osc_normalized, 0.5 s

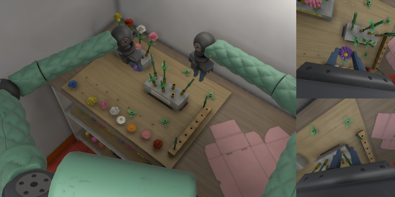R 862 -31 989, -3 -4 -100, -60 -80 6, 27. L 811 256 1012, 13 -22 -97, -37 -91 16, 42. Base. Camera 6 -60 2017, 54 17 -83, 31 -95 0

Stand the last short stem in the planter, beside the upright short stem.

[-0.257, -0.355, -0.242, 0.055, -0.048, -0.106, 0.51, 0.070, -0.222, 0.043, -0.033, -0.022, -0.001, 0.30, 0.000, 0.000, 0.002]
